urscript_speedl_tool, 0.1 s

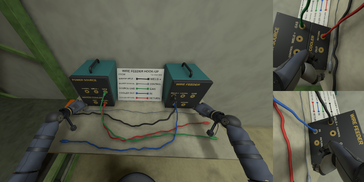R 449 562 400, 32 80 51, -67 -19 72, 21, tips 16 22 124, 15 72 126, 6 43 74, -10 40 66, -22 39 59. L -415 563 431, -34 78 52, -65 20 -73, 23, tips 16 -21 124, 15 -74 126, 6 -44 74, -10 -40 66, -22 -39 60. Base. Head 0 42. Camera 636, 0 67 74, 100 0 0

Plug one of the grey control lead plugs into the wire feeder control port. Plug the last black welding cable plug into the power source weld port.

speedl(in_tool([-0.051, -0.078, 0.024, 0.51, -0.18, 0.37]), a=5) # right
rq_move(201) # right
set_thumb([0.000, 0.000, 0.000]) # right
set_index([0.000, 0.000, 0.000]) # right
set_middle([0.000, 0.000, 0.000]) # right
set_ring([0.000, 0.000, 0.000]) # right
set_little([0.000, 0.000, 0.000]) # right
speedl(in_tool([-0.066, 0.076, 0.035, -0.54, -0.15, -0.43]), a=5) # left
rq_move(195) # left
set_thumb([0.000, 0.000, 0.000]) # left
set_index([0.000, 0.000, 0.000]) # left
set_middle([0.000, 0.000, 0.000]) # left
set_ring([0.000, 0.000, 0.000]) # left
set_little([0.000, 0.000, 0.000]) # left
set_base([0.000, 0.000, 0.00])
set_head([0.00, 0.00])
